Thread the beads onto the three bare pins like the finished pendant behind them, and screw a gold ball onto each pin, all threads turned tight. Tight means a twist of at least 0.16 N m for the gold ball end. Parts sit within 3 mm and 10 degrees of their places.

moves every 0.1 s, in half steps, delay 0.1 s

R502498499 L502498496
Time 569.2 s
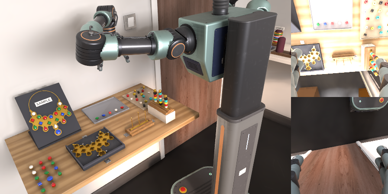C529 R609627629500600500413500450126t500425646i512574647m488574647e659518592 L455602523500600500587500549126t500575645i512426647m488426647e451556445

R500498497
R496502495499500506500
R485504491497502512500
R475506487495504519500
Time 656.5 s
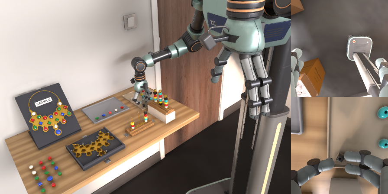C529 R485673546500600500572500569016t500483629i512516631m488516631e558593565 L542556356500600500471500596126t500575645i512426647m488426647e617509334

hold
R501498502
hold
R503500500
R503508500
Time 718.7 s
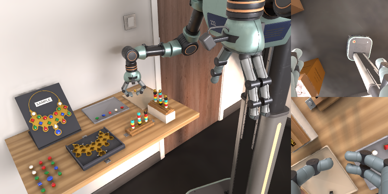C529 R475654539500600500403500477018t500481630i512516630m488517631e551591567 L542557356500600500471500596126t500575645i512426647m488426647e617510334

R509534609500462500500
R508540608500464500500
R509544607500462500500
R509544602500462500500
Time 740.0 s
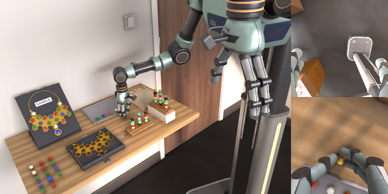C529 R461676524500600501456501410007t500487646i512508647m488515647e537599538 L542557356500600500471500596126t500575645i512426647m488426647e617510334

R501496502t500506498i500499499m500496499
R501480502498504501500
R504462505498508501500m500495499
R511456511500520500500t500503499m500495498
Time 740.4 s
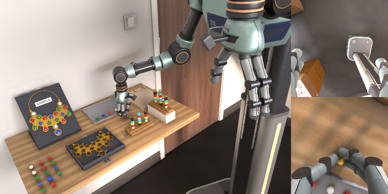C529 R461675524500600500455500411004t500490645i512505646m488515647e537599538 L542557356500600500471500596126t500575645i512426647m488426647e617510334

R522460521500532500500m500494498
R532472528500536500500
R537484535500538500500
R541494537499538498500
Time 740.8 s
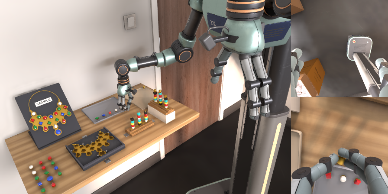C529 R464667528500600500438500421004t500490645i512505646m488515647e542599545 L542557355500600500471500596126t500575645i512426647m488426647e617510334

R539498538499538498500
R541500539500538500500
R541502537500536500500
R541502537500538500500
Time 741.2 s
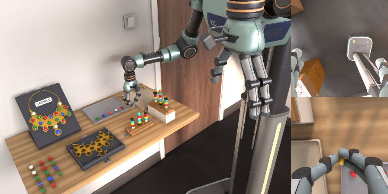C529 R473666535500600500419500442004t500490645i512505646m488515647e549597555 L542557356500600500471500596126t500575645i512426647m488426647e617509334

R541502537500538500500
R541502537500538500500
R537502535500534500500
R527500525500524500500
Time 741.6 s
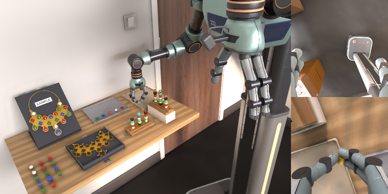C529 R481667543500600500406500466004t500490645i512505646m488515647e556593565 L542557356500600500471500596126t500575645i512426647m488426647e617509334

R514500515497512500500
R506502508484504502500
R502504506474500505500
R503506508466500506500
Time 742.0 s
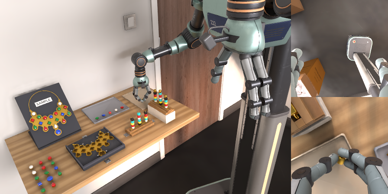C529 R485667546499600496403499477004t500490645i512505646m488515647e559589571 L542557356500600500471500596126t500575645i512426647m488426647e617509334

R503506508463500508500
R503506508463500508500
R503506508465500507500
R502506506465500507500
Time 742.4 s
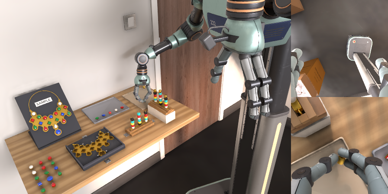C529 R485669547495596471403488479004t500490645i512505646m488515647e560582580 L542556356500600500471500596126t500575645i512426647m488426647e617509334

R502508506465500507500
R503508508465500507500
R502508506465500507500
R504508505463500508500
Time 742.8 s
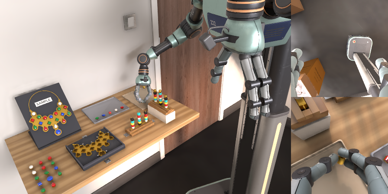C529 R485671548490583445404478484004t500490645i512505646m488515647e558581581 L542557356500600500471500596126t500575645i512426647m488426647e617509334

R504508505465500507500
R502508506465500507500
R501508504466500509500
R502508503468500507500
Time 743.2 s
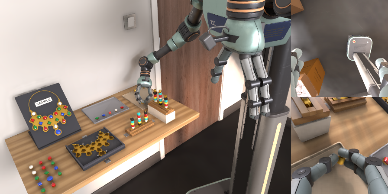C529 R485672549486566426405470491004t500490645i512505646m488515647e552585576 L542557356500600500471500596126t500575645i512426647m488426647e617509334

R504510505472500506500
R502506503478500504500
R503502500
hold
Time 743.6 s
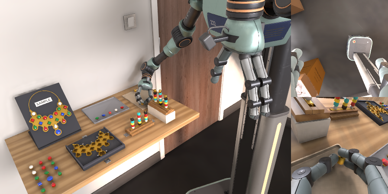C529 R485674549483551416406465497004t500490645i512505646m488515647e543588569 L542557356500600500471500596126t500575645i512426647m488426647e617509334

hold
hold
hold
R501502502
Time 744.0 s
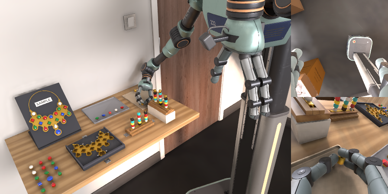C529 R485674549484550415406465497004t500490645i512505646m488515647e542588568 L542556356500600500471500596126t500575645i512426647m488426647e617509334

R500504500
hold
R502502499
hold
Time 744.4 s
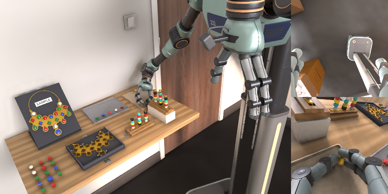C529 R485674549484550415406465497004t500490645i512505646m488515647e541588567 L542557356501600500471500596126t500575645i512426647m488426647e617509334

hold
hold
R501500502
hold
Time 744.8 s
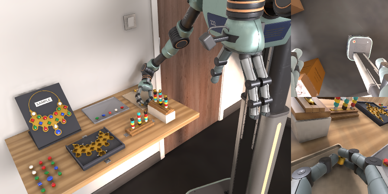C529 R485675549484550415406465497004t500490645i512505646m488515647e540588567 L542556356500600500471500596126t500575645i512426647m488426647e617509334

R503500500498500501500
hold
hold
Rt500502500m500495498
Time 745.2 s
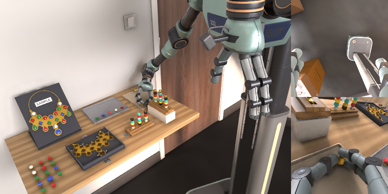C529 R485675549483550415407464497003t500490645i512505646m488515647e539588566 L542557356500600500471500596126t500575645i512426647m488426647e617509334

Rt500501500m500498499
Rt500499500i500501500m500501500
Rt500498500i500503500m500502500
R500498500t500496500i500504500m500503500
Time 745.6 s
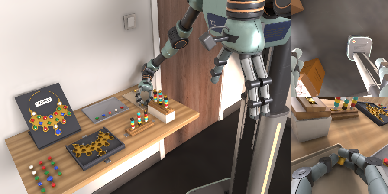C529 R485675549483550415407464497004t500489645i512505646m488516647e539588566 L542557356500600500471500596126t500575645i512426647m488426647e617509334

Rt500495500i500505500m500504500
Rt500493500i500509501m500504500
Rt500493501i500508501m500501500
Rt500493501m500498500
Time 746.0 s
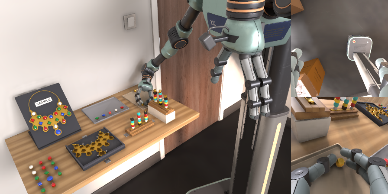C529 R485675549483550415407465497014t500485644i512513646m488520647e539588566 L542557356500600500471500596126t500575645i512426647m488426647e617509334

Rt500493501i500503500
Rt500493501
R504496502i500501500
R505492506t500494502
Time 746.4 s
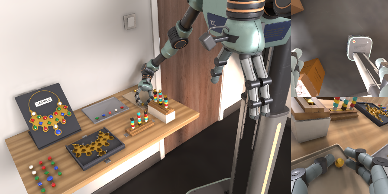C529 R485675549483550415407464497018t500482644i512517646m488518647e539588566 L542557356500600500471500596126t500575645i512426647m488426647e617509334

R506482511t500495502
R503474513503500500500t500498501
R502478506513500497500t500503500
R502486499524500494500t500504499
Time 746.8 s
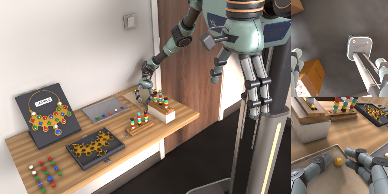C529 R485671551484552416406465496024t500477646i512517646m488518647e544587571 L542557356500600500471500596126t500575645i512426647m488426647e617509334

R502490493529502495500t500504499
R499490493534502494500
R500492490534500494500
R498492491534500494500
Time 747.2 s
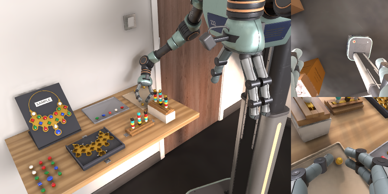C529 R485670550486570430405471490020t500481645i512517646m488518647e556582580 L542557356500600500471500596126t500575645i512426647m488426647e617509334

R499492493535500493500
R499490493535500493500
R499492493532500493500
R501492492532500493500
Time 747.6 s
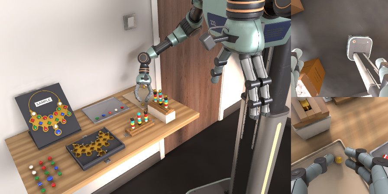C529 R485669549490586450404479483019t500481645i512517646m488518647e559578584 L542557356501600500471500596126t500575645i512426647m488426647e617509334

R501494492535500493500
R499494493535500493500
R498494491535500493500
R499494493535500493500
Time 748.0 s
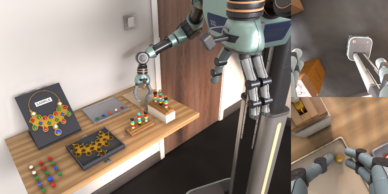C529 R485668547495596473403489479019t500481645i512517646m488518647e560581581 L542557356500600500471500596126t500575645i512426647m488426647e617509334

R499494493535500493500
R501494494535500493500
R501494494525500496500
R500496497512500499500
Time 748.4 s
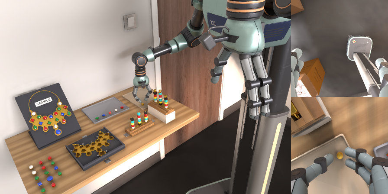C529 R485667546500600497403499478019t500481645i512517646m488518647e559589572 L542557356500600500471500596126t500575645i512426647m488426647e617509334

hold
hold
R502500503
hold
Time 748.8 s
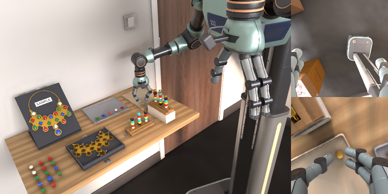C529 R485667546500600500403500478019t500481645i512517646m488518647e559591569 L542556356500600500471500596126t500575645i512426647m488426647e617509334

hold
R501500502
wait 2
R482492496500474500500t500501500i500499500m500499499
R461486489500444500500t500503499i500498499m500497499
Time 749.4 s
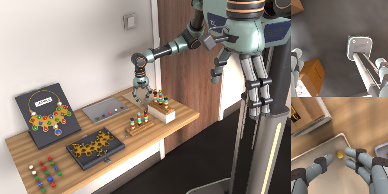C529 R485667546500600500403500478019t500481645i512517646m488518647e559591569 L542557356500600500471500596126t500575645i512426647m488426647e617509334

R441480483500418500500t500499500i500501500m500499500
R432478482500402500500t500503499i500498499m500497499
R443482489500392500500t500500501i500500501m500501501
R467494500500388500500m500501500
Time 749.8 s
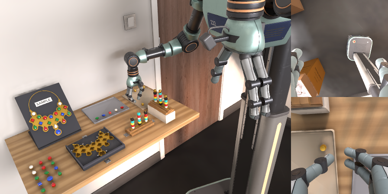C529 R473664543500600500428500431017t500482645i512516646m488516646e550593563 L542557356500600500471500596126t500575645i512426647m488426647e617509334

R513512517501388502500
R553524529501390502500
R571528533500396500500
R565524528498408501500
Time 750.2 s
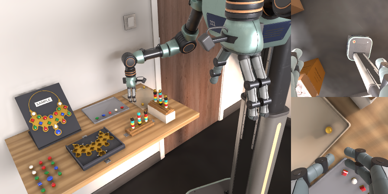C529 R474666545500600501500501400017t500482646i512516647m488517646e550593564 L541557355501600500471500596126t500575645i512426647m488426647e617510334

R542516518498440501500
R519508508500470500500
R506502501500488500500
hold
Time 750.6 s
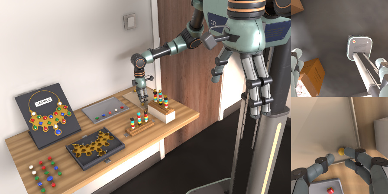C529 R483669550500600500545500411017t500482646i512516647m488517646e557590570 L542556356500600500471500596126t500575645i512426647m488426647e617509334

hold
hold
R504506502
R504514502
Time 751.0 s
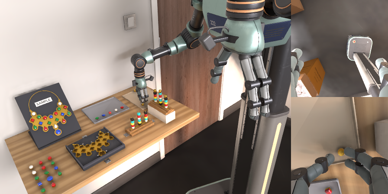C529 R483670549500600500547500412017t500482646i512516647m488517646e558590570 L542557356500600500471500596126t500575645i512426647m488426647e617509334

R501518502
R500520500
R501516502
R503510500
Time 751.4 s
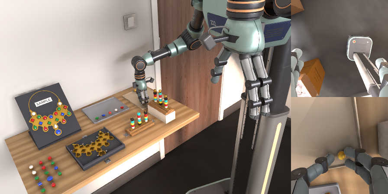C529 R484673550500600500547500412017t500482646i512516647m488517646e558592568 L542557356500600500471500596126t500575645i512426647m488426647e617509334

R501504502
hold
hold
hold
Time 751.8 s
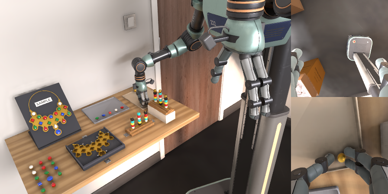C529 R484675550500600500547500412017t500482646i512516647m488517646e558592567 L542557356500600500471500596126t500575645i512426647m488426647e617509334

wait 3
R502498499
hold
hold
R501498502
Rt500505500i500495500m500496500
Rt500506500i500494500m500495500
Rt500506500i500494500
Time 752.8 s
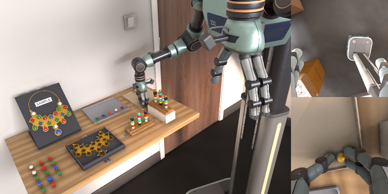C529 R484675549500600500547500412016t500483646i512515647m488516646e558592567 L542557356500600500471500596126t500575645i512426647m488426647e617509334

Rt500506500i500494500m500495500
Rt500501499i500494499m500498500
Ri500493499m500500499
Rt500505498i500497499m500497499
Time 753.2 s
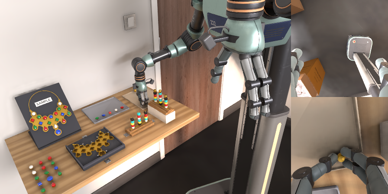C529 R484675549500600500547500412006t500488646i512510648m488512647e558592567 L542557356500600500471500596126t500575645i512426647m488426647e617509334

Rt500508497i500498498m500496498
R501494502t500507498m500497499
R500476500500496500500
R498458494500490500500
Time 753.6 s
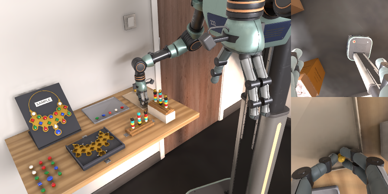C529 R484675549500600500547500412005t500489645i512509647m488512646e558592567 L542557356500600500471500596126t500575645i512426647m488426647e617509334

R488448479499478498500i500496499m500496499
R478448462499466498500
R467458445500460500500
R461470437500460500500
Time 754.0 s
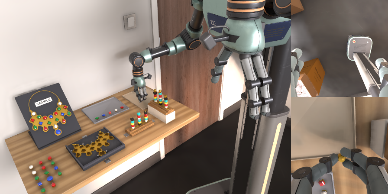C529 R481665545500600500560499420005t500489646i512510647m488512647e556591568 L542556356500600500471500596126t500575645i512426647m488426647e617509334

R460476432500460500500
R464478434500462500500m500495498
R469478431500462500500
R474476431500462500500
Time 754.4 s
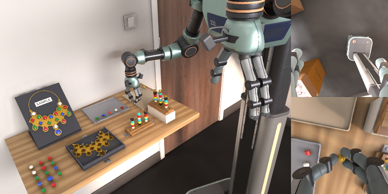C529 R473660531500600500580499440005t500489646i512509647m488512647e549597554 L542557355501600500471500596126t500575645i512426647m488426647e617509334

R482474428501462502500i500495498
R489472427501462502500
R501472426500460500500
R508476425500460500500t500506498
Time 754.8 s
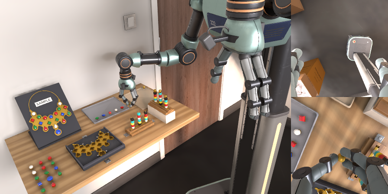C529 R468655516500600500594500465004t500489646i512509647m488512646e544601538 L542557356500600500471500596126t500575645i512426647m488426647e617509334

R514484423500460500500
R514494423500462500500
R512502427500464500500
R511508436500468500500
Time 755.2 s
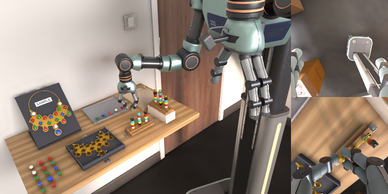C529 R471651497500600501600500497004t500489646i512509647m488512646e546602518 L542557355500600500471500596126t500575645i512426647m488426647e617509334

R508506458498478501500
R505502481497488500500
hold
R502500503500500500500
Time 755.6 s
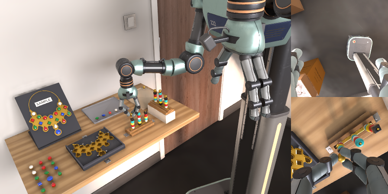C529 R472652489500600500599500511004t500489646i512509647m488512646e547602513 L542557355500600500471500596126t500575645i512426647m488426647e617509334

R501500504
hold
hold
R501502502
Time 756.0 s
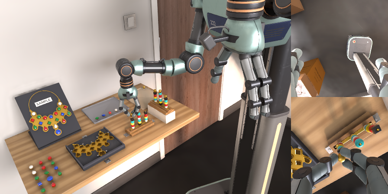C529 R472653489500600500599500511004t500489646i512509647m488512646e547602513 L542557356500600500471500596126t500575645i512426647m488426647e617509334

R501506502
R502510503
R501510504
R501508504
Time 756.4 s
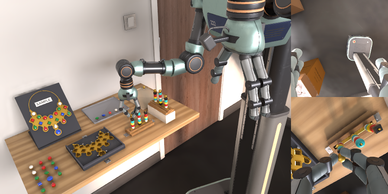C529 R472654489500600500599500510004t500489646i512509647m488512646e548602513 L542557355500600500471500596126t500575645i512426647m488426647e617509334

R501506502
hold
hold
hold
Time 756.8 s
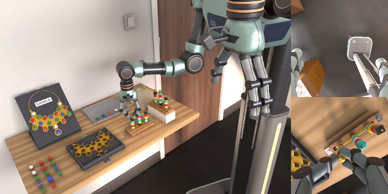C529 R472656489500600500599500510004t500489646i512509647m488512646e548602513 L542557355500600500471500596126t500575645i512426647m488426647e617509334

R501500504500546500500
R502500506500594500500
R502500506498612501500
R502500506498614501500
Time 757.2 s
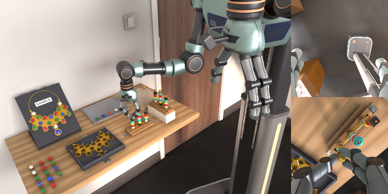C529 R472656490500600500598500478004t500490646i512509647m488512646e548602513 L542557355500600500471500596126t500575645i512426647m488426647e617509334

R504500505500616500500
R505500504500616500500
R505500504500618500500
R504498502500616500500
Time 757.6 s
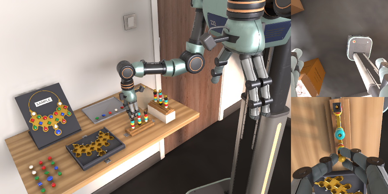C529 R472656490500600500549500413004t500490646i512509647m488512646e548602514 L542557355500600500471500596126t500575645i512426647m488426647e617509334

R504498502500616500500
R504500502500616500500
R504500502500616500500
R506498501500616500500
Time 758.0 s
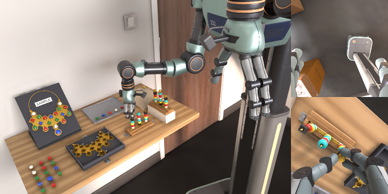C529 R473656490500600500467500406004t500490646i512509647m488512646e549602514 L542557355500600500471500596126t500575645i512426647m488426647e617509334

R504498499500614500500
R503500500500618500500
R502500499500618500500
R502498499498618501500
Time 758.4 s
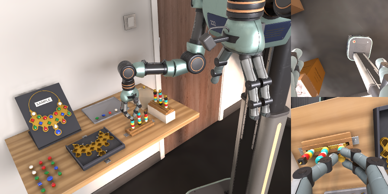C529 R474656490500600500408500461004t500490646i512509647m488512646e549602513 L542557355500600500471500596126t500575645i512426647m488426647e617509334

R502498499500616500500
R500500500500616500500
R499500498500616500500
R500498500500616500500
